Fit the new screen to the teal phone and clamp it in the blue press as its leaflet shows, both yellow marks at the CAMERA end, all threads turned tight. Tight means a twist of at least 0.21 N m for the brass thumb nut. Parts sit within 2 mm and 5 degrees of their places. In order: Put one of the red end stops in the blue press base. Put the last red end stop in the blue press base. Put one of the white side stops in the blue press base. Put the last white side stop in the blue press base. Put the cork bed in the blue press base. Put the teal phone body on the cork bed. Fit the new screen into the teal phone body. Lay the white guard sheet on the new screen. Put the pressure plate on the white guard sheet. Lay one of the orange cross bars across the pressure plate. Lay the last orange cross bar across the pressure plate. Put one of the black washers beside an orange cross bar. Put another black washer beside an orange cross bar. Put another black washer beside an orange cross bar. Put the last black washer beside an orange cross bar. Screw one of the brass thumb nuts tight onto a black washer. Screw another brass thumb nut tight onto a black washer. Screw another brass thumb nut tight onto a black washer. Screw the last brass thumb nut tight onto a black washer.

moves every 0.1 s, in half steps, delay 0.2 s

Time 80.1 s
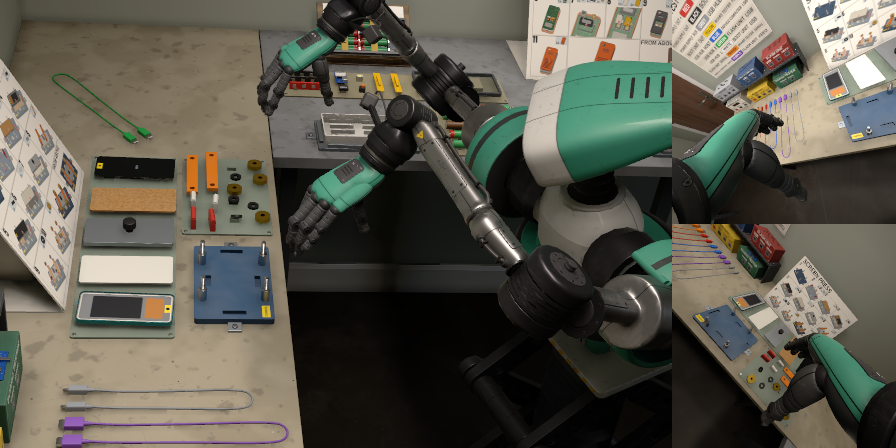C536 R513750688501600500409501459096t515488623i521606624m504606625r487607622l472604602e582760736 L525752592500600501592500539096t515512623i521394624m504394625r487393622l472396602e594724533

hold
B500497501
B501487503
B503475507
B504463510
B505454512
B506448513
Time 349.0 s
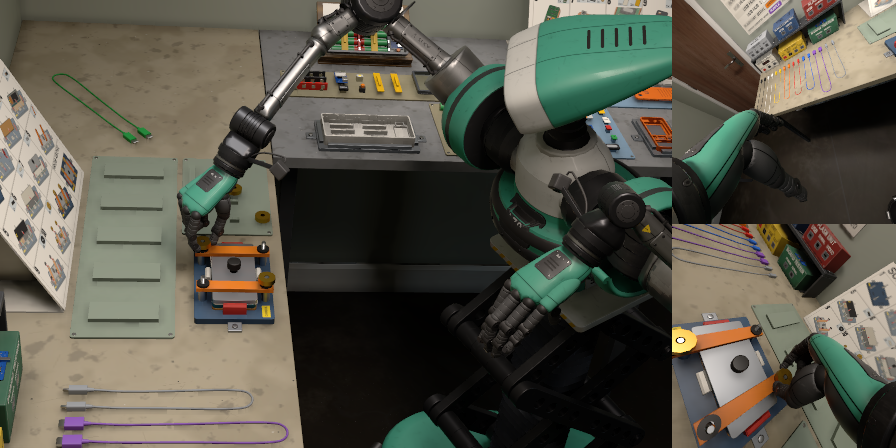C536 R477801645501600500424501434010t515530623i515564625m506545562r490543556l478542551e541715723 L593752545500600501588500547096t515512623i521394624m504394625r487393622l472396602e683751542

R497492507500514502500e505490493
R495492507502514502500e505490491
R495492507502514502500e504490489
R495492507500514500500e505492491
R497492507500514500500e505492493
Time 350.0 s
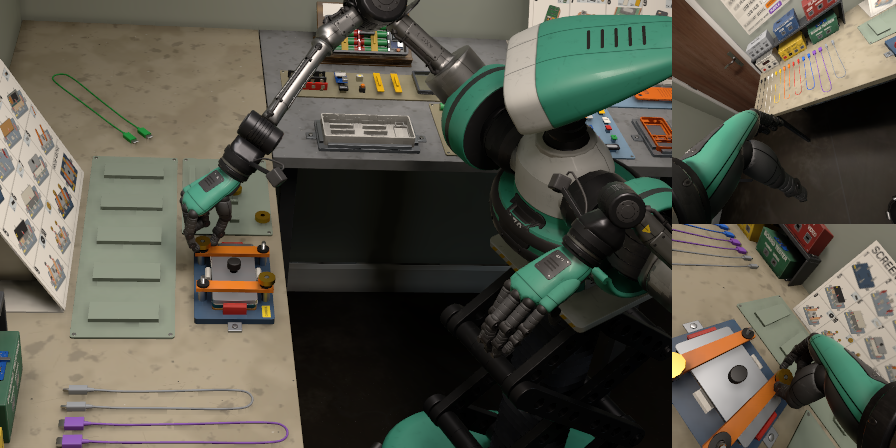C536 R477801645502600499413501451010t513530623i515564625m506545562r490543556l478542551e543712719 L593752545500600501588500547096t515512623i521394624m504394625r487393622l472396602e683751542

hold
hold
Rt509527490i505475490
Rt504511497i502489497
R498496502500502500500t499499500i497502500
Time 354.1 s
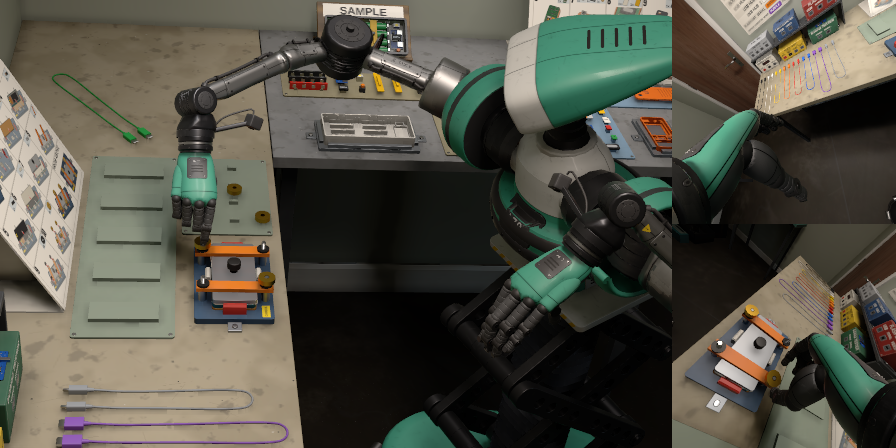C536 R476793646501600500515499401024t515520625i515574626m506544574r490540566l478539559e531739725 L593752545500600501588500547096t515512623i521394624m504394625r487393622l472396602e683751542

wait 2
R500514500t500502500i500498500
R500528500500498502500
R500532502
R500524500
hold
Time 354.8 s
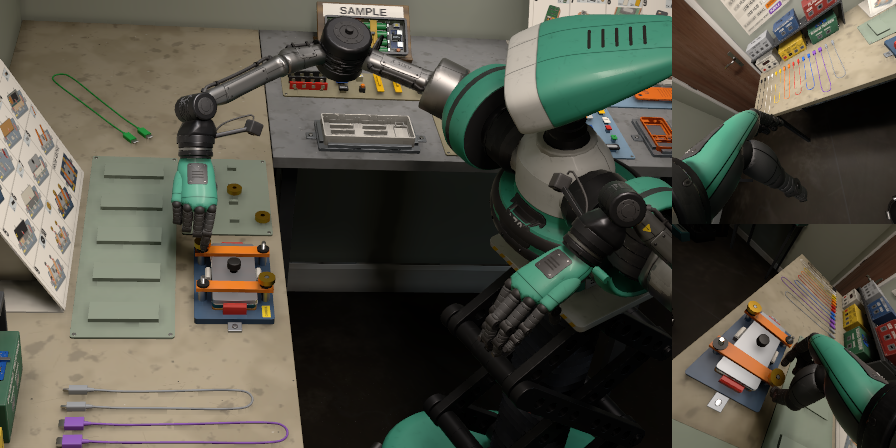C536 R476797646501600500515500401022t515521625i515573626m506544574r490540566l478539559e531740725 L593751545500600500588500547096t515512623i521394624m504394625r487393622l472396602e683751542

R502504500
hold
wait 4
Rt500506500i500493500
Rt500512500i500488500
R498498500t501506499i501494499
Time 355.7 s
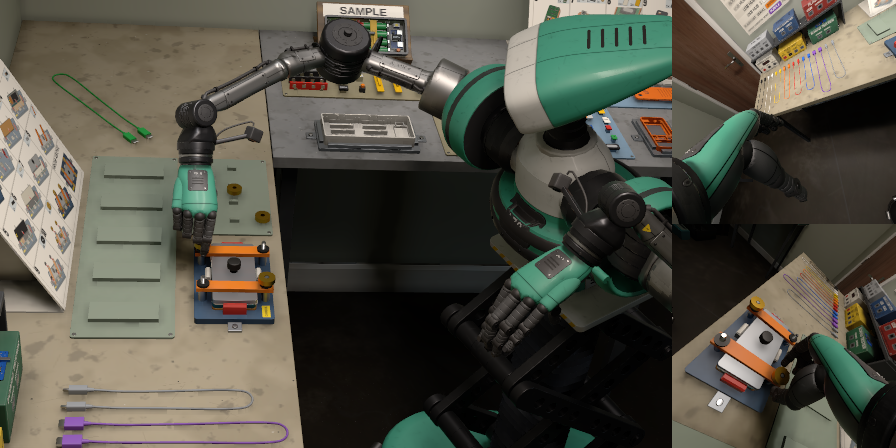C536 R476800646501600500515500401022t515521625i515572626m506544574r490540566l478539559e531741725 L593751545500600500588500547096t515512623i521394624m504394625r487393622l472396602e683751542

Rt502516495i503484494m500500498r500500498l501500498
R500500500500502500500t503528489i505472488m500500497r500500497
Rt503533486i505467485m500500497l501500497
R500498500500504500500t503533487m500500497r500500497
R500498498500506500500m500500497r500500497l500500498
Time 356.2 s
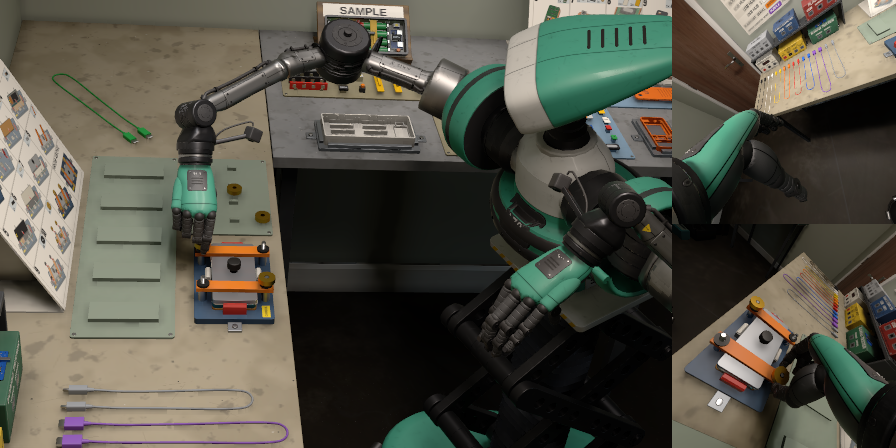C536 R476800646501600500515500401012t515527624i518566625m506544572r490540564l479539558e531741725 L593752545500600501588500547096t515512623i521394624m504394625r487393622l472396602e683751542

R498498498500514500500m500500497l500500498
R498498500500522500500t503533486m500500497r500500497l500500498
R496498501498528502500
R496496501498532502500t504533486m500500497r500501497l500501498
R496496501498536500500
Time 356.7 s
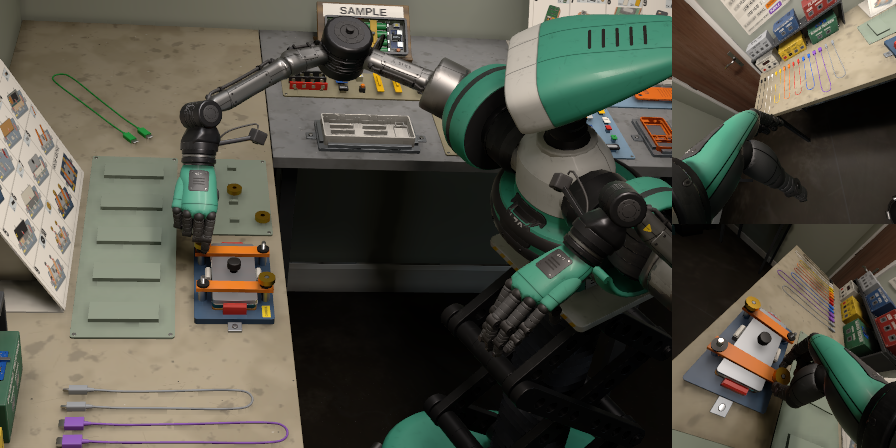C536 R477800646502600500506500400011t515528624i517564625m507544567r490540560l479539555e532740727 L593751545500600501588500547096t515512623i521394624m504394625r487393622l472396602e683751542

R494496499500536500500t506532486m500500497r500501498l500501498
R494496499500536502500
R492496501498534502500t509533486m500501498r500501499l500501499
R492496501498528502500
R490494502498520502500
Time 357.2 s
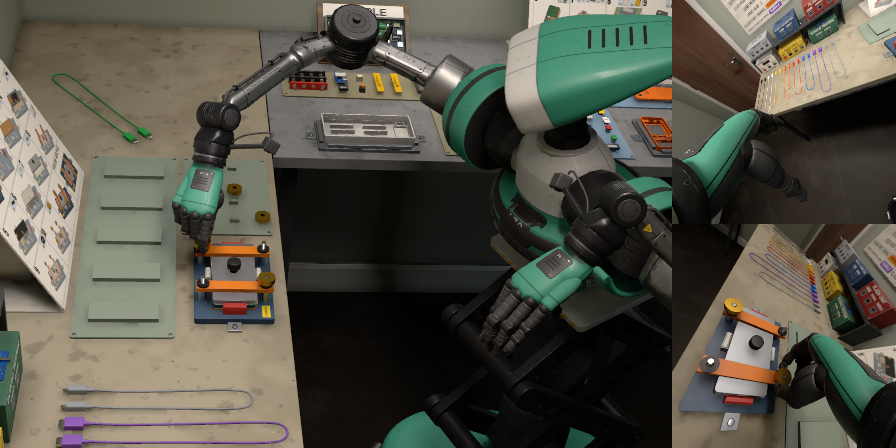C536 R477800646502600501477501403010t511528624i517563625m507544563r490541557l478541552e534736732 L593751545500600501588500547096t515512623i521394624m504394625r487393622l472396602e683751542

R490494502498514502500t512533486i503472487r499501499
R490496504498514502500
R491494504500514502500t514534485r500501499
R491494504500514500500
R489494504500514500500
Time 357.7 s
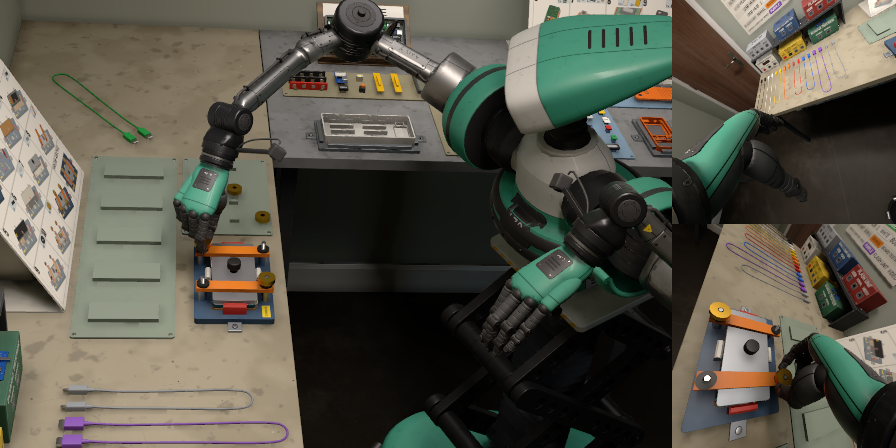C536 R477800646501600500462500408010t510529624i518563625m507545562r490542556l478541551e536733733 L593751545500600501588500547096t515512623i521394624m504394625r487393622l472396602e683751542

R498500500500496500500
R500500502500492502500
R498500502
Rt512533486
hold
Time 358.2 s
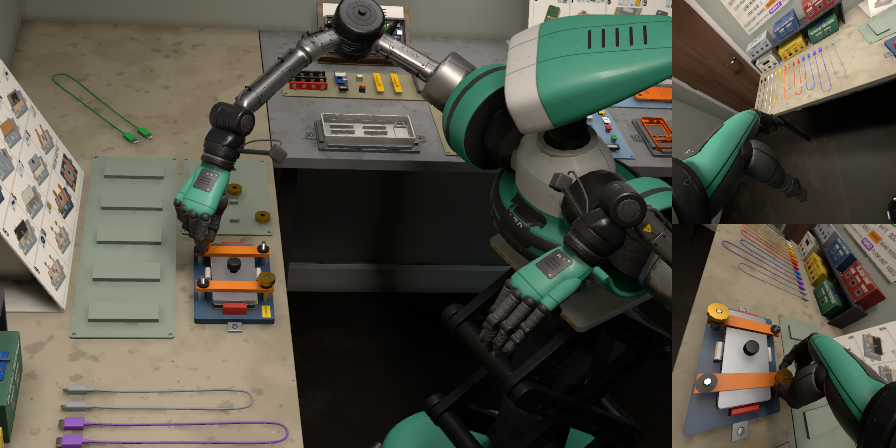C536 R478800646501600500460501408010t513529623i517563624m507545562r490543556l478541551e536732733 L593751545500600500588500547096t515512623i521394624m504394625r487393622l472396602e683751542

Rt507519494i502484494
Rt500502500i500498500
Rt500499500i500501500
Rt500499500i499501500
Rt501499499i500501499
Rt501498500i500502500
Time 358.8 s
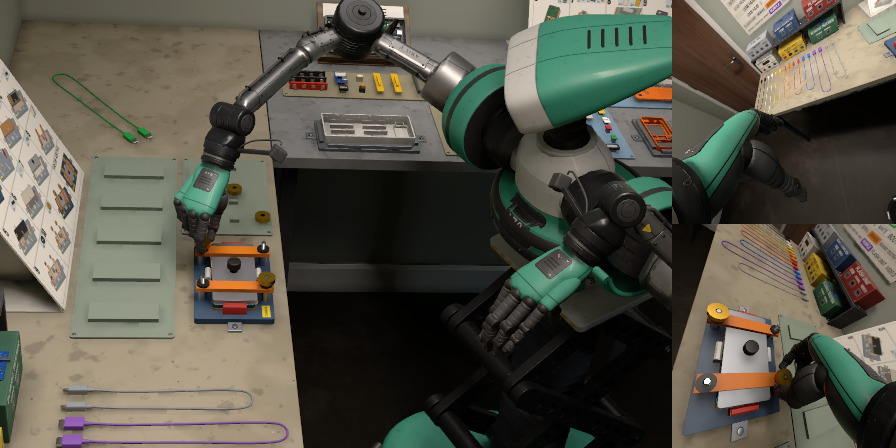C536 R477800646501600500460501408013t512527624i517565625m507545562r490543556l478541551e536732733 L593751545500600501588500547096t515512623i521394624m504394625r487393622l472396602e683751542

Rt502494500i500506500m500499504r500498502l500499502
Ri499507501m500499506r500498506l500499503
Rt501497500i498506500m500500506r500500505
Ri499501500m500500506r500499503l501499505
Rt501501501m500500505r500500502
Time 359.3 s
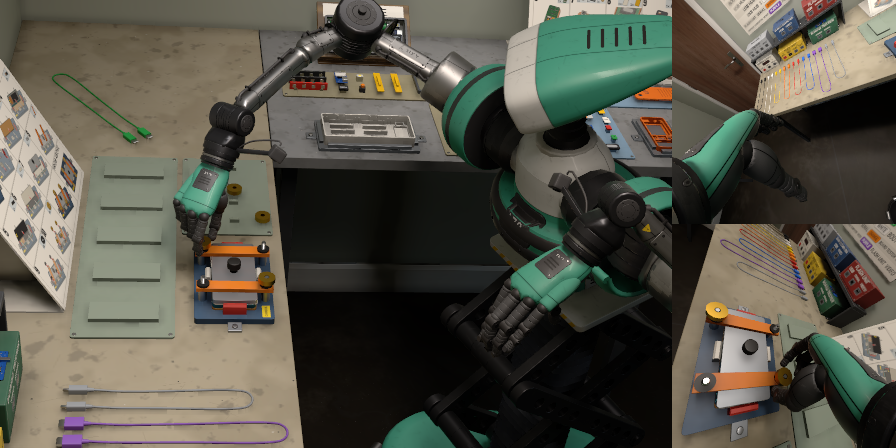C536 R477800646501600500460501409022t514521624i516572625m507544567r490541560l478540554e536732733 L593751545500600500588500547096t515512623i521394624m504394625r487393622l472396602e683751542

Ri500498500m500499504r500500502l501499504
Rm500499503r500500502l500500502
Rr500500502
Rr500500502l500500501
R500496500500492500500t500497500i500503500r500500502
R500488500500478500500
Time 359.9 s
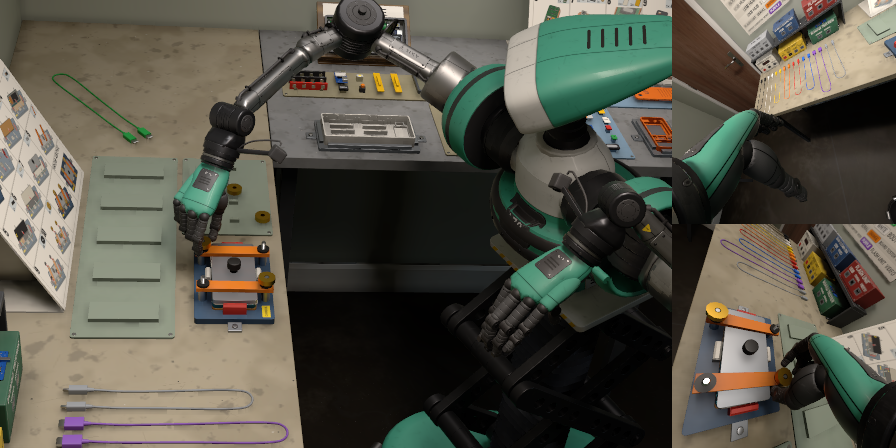C536 R477800646501600500460501409020t515522625i515572625m507543574r490541564l478539559e536732733 L593751545500600500588500547096t515512623i521394624m504394625r487393622l472396602e683751542

R500484502500466500500
R498482500500462500500
R498484500500460500500
R498484500500460498500
R496486501500460498500
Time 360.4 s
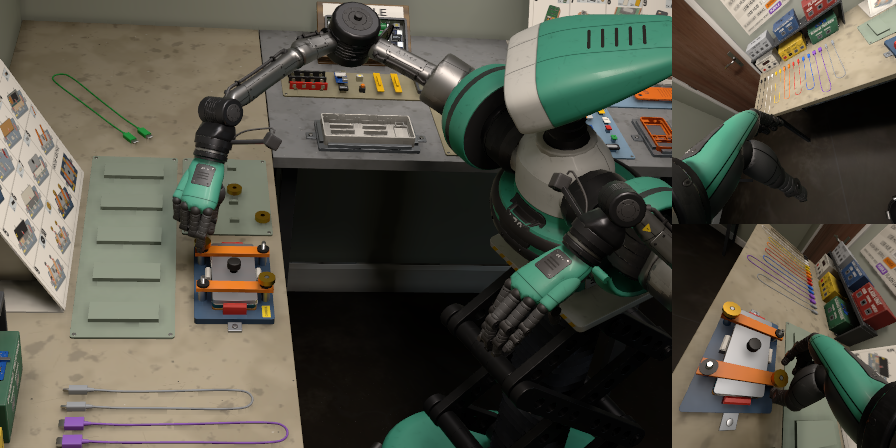C536 R477797646501600500483500402025t515519625i515575625m507543574r490541565l479539560e535736732 L593751545500600500588500547096t515512623i521394624m504394625r487393622l472396602e683751542

R492486501500462500500
R492490503500470500500
R494494503500484500500
hold
hold
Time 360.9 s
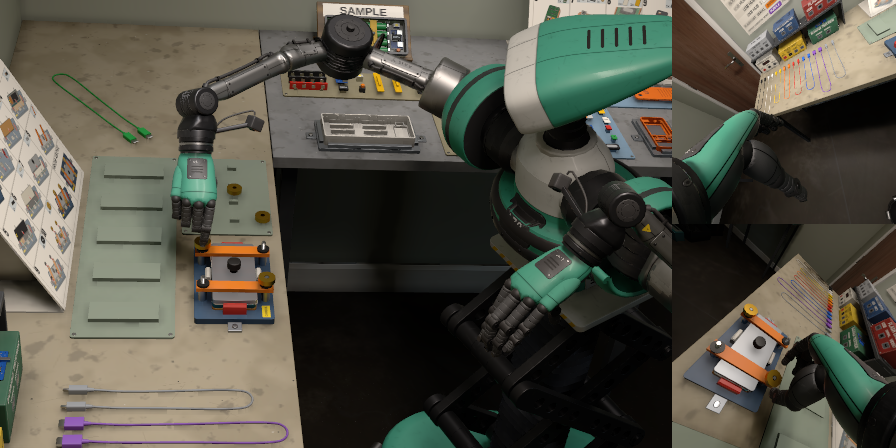C536 R476794646501600499514499401025t515519625i515575625m507543574r490541566l479539560e531739726 L593751545500600500588500547096t515512623i521394624m504394625r487393622l472396602e683751542

hold
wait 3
R504514499t501503499
R506526499t501508499i500495500m500500499l500500499
R504530499t500501500i500499500m500501500l501500500
R500522500500498500500t500503500i500497500
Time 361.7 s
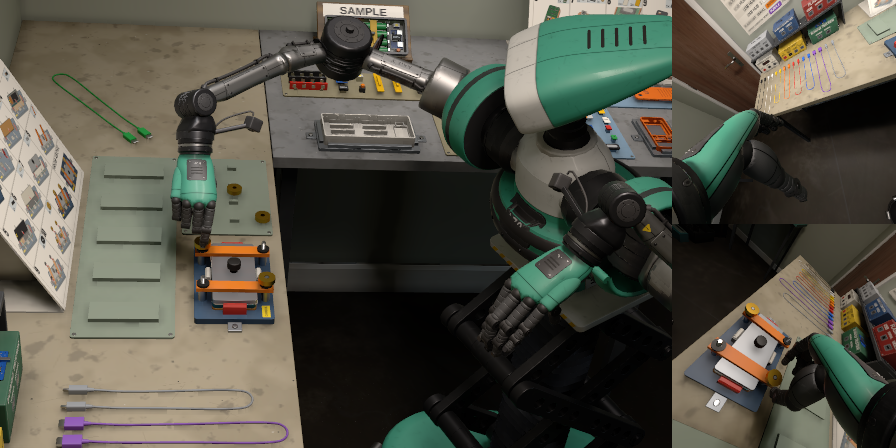C536 R476796646501600500515499401023t515521624i515575625m507543574r490541566l479539560e531739725 L593751545500600500588500547096t515512623i521394624m504394625r487393622l472396602e683751542

R500514500t500497500i499500500
Rt500498500
hold
hold
hold
hold
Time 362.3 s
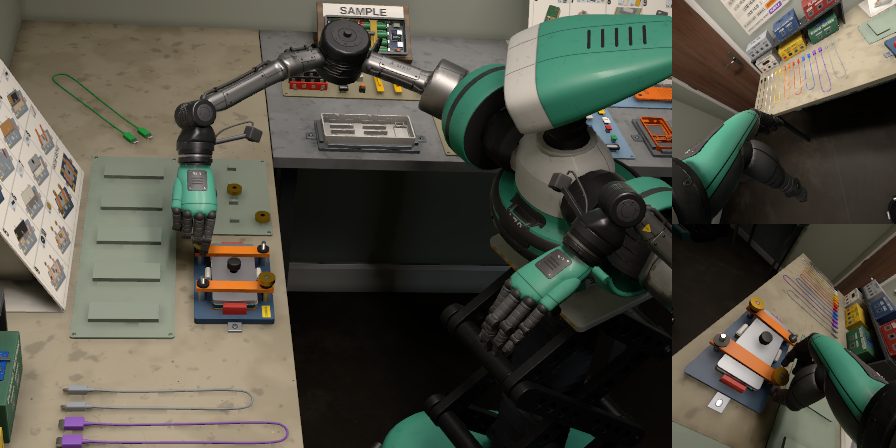C536 R476800646501600500516499401021t515522624i515572625m507544574r490541566l479539559e531741725 L593751545500600500588500547096t515512623i521394624m504394625r487393622l472396602e683751542

hold
Rt500505500i501495500
Rt500511500i501489500
Rt500504500i501495500
Rt501508498i501493498m500500499r500500499l500500499
R500500500500502500500t502520493i503482493m500500497r500500497l500500498
Rt503532487i504471487l500500497
R500498500500504500500t503532487m500500497r500500497
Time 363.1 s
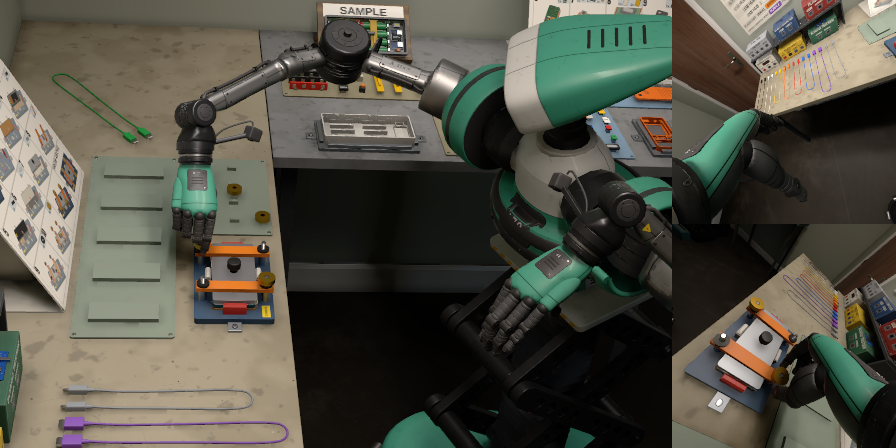C536 R476800646501600500516499401014t515526624i516566625m507544574r490541565l479539559e531741725 L593751545500600500588500547096t515512623i521394624m504394625r487393622l472396602e683751542

R502498500500508500500t504533487i503470486m500500497r500500497l500500498
R504498499500514500500m500500497l501500498
R502498500500520500500t505532487m500500497r499500497l501501498
R498498498500528502500t509533486i504471487m500500497l500501498
R496498499498532502500m500500497r500501497l500500498
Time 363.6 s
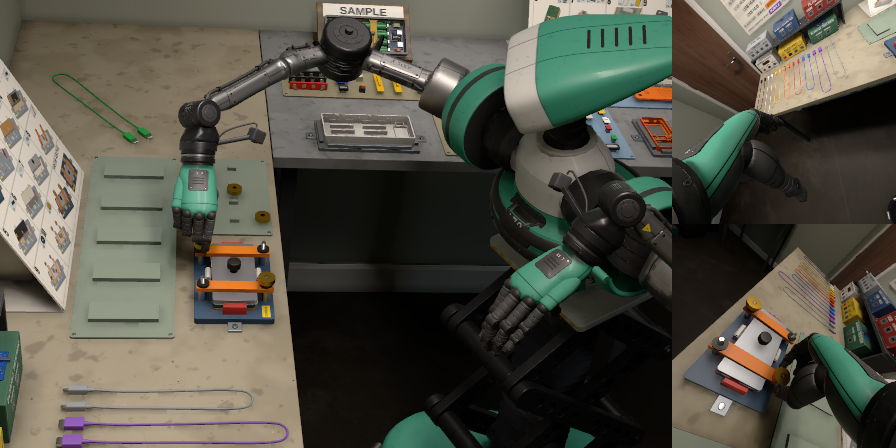C536 R477800646502600500508500400011t511528624i516564624m507544569r491541561l479539555e531741726 L593751545500600500588500547096t515512623i521394624m504394625r487393622l472396602e683751542

R496496499498536500500m500500497l500500498
R496496499498534500500
R492496501498528502500t510533486m500501498r499501498l500501498
R490496502498520502500
R490496502500516502500
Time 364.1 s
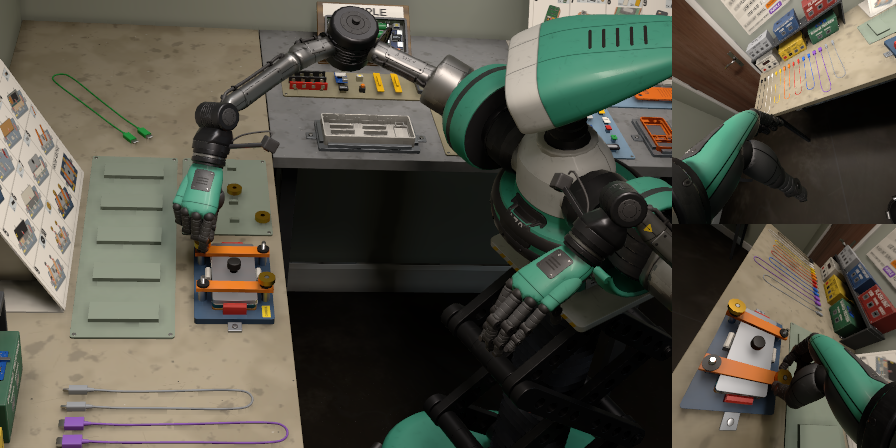C536 R477800646502600500482500402009t516529623i516562624m507544564r490541557l479540552e534737731 L593751545500600501588500547096t515512623i521394624m504394625r487393622l472396602e683751542

R490496502500514502500
R490496502498514502500
R491496504498516500500i504474488m500500499r500501500l500501500
R489496504498522500500
R488496502500530502500
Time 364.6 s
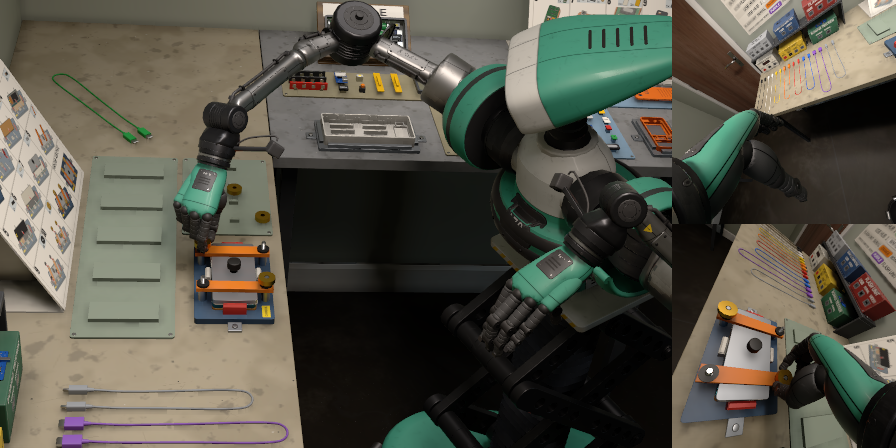C536 R478800646502600500471501404009t515529623i516562624m507545563r490542556l478541551e535735732 L593751545500600501588500547096t515512623i521394624m504394625r487393622l472396602e683751542

R492494501500536502500
R492494501498538502500
R489494504498536502500t505530487i502472487
R487494506500536502500t498524490i502473487
R490496512502536500500t495510496i502478489
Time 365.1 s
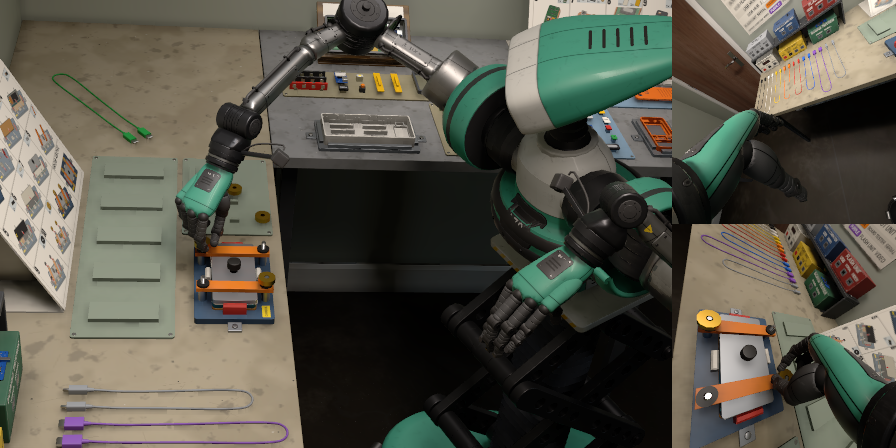C536 R478800645502600499446500416000t523547617i519556623m507545562r490543556l478542551e537729732 L593752545500600501588500547096t515512623i521394624m504394625r487393622l472396602e683751542

R491494516500536502500t496509497i503481491
R491494516500536502500t495506498i502484493e511470484
R491496516500536502500t494502500i501487495e506482489
R489496516502536502500t492483506i498506502m499499512r500498510l501497508e505488491
R487496519502536502500t492484506e503490491
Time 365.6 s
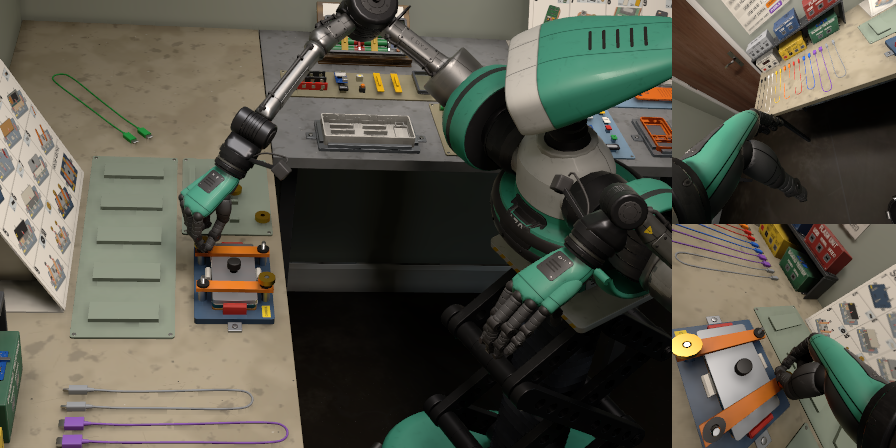C536 R478800644502600499424501435000t523550618i517554623m507545562r490543556l478542551e539720727 L593752544500600501588500547096t515512623i521394624m504394625r487393622l472396602e683751542

R487496519502526502500i498507502e501496496
Rt496494502i498507502r500500502
Ri497508502l500500501
R499500504500500500500i497509502
Ri496510502
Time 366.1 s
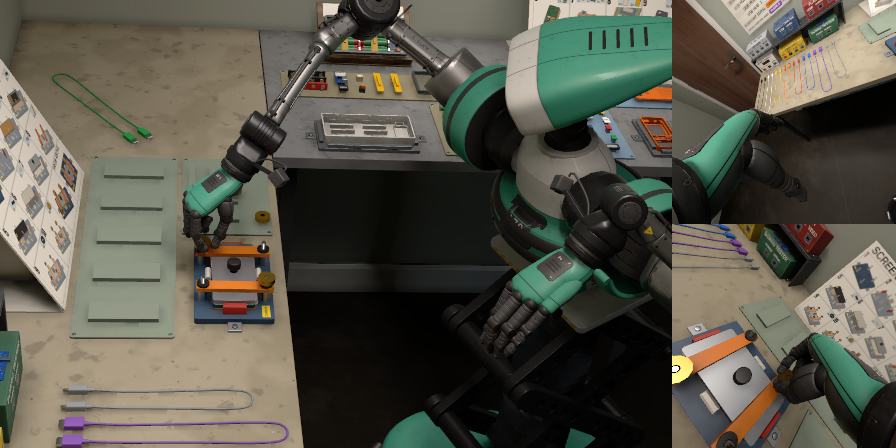C536 R478800644502600499413501451001t515533624i518556624m506544574r490541566l479539559e540718725 L593752544500600501588500547096t515512623i521394624m504394625r487393622l472396602e683751542

Ri496509502
Ri496507501
Ri496507501
R498500502500500500500
hold
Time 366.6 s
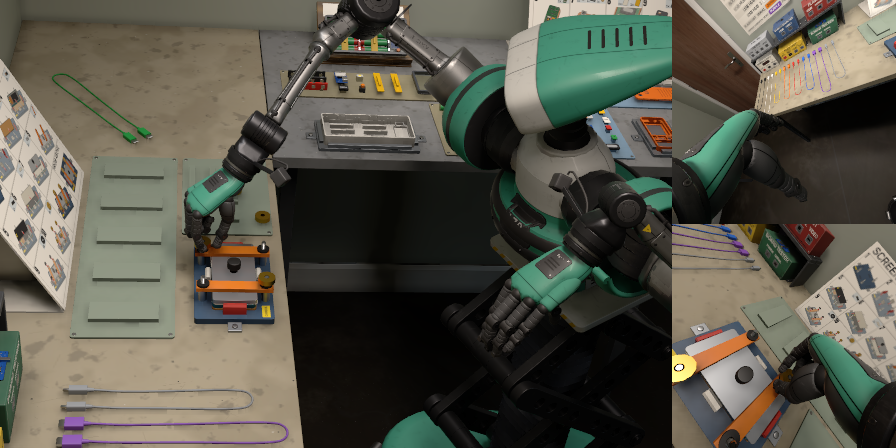C536 R479800644502600499413502450004t514533625i516560625m506544574r490541566l478539560e540718725 L593752545500600501588500547096t515512623i521394624m504394625r487393622l472396602e683751542

R498500502
hold
Ri498500499
Ri498498499
Rt501496500i498502499
